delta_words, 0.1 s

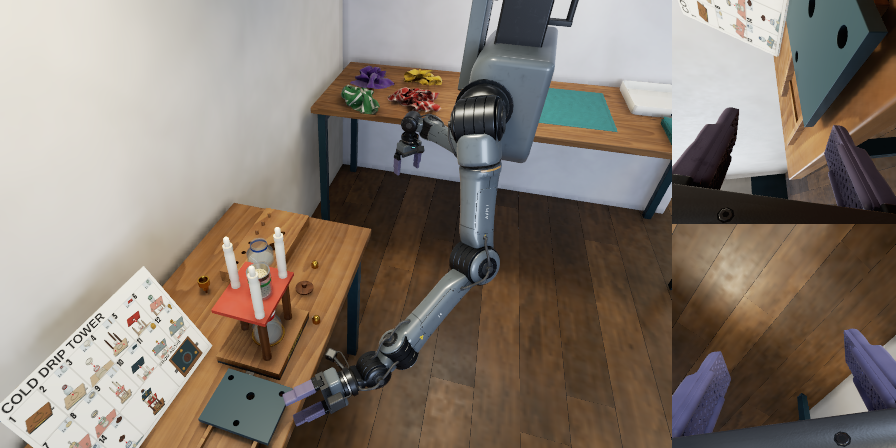R 289 972 1600, 0 100 0, -85 0 -53, 94. L -107 977 536, -91 18 -37, 22 97 -8, 72. Base. Camera 1763, -1 62 78, 100 1 0

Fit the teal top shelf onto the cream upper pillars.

R right 0 L left 4 down 4 away 1 B500500500
